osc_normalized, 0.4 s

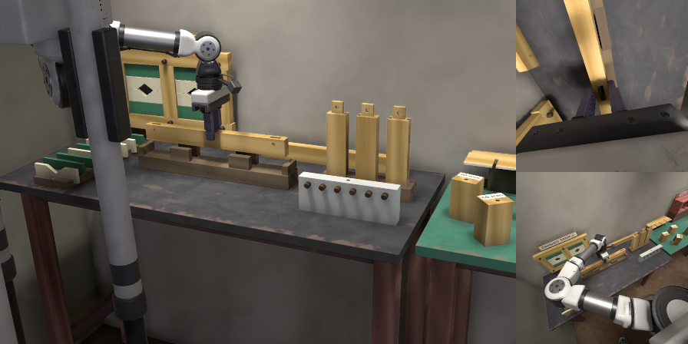R 707 8 114, 1 0 -100, -100 0 -1, 23. Base. Camera -643 -821 630, 82 43 -37, 45 -89 -4

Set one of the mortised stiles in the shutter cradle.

[-0.015, 0.015, -0.023, 0.001, 0.014, 0.000, 1.00, 0.000, 0.000, 0.000]
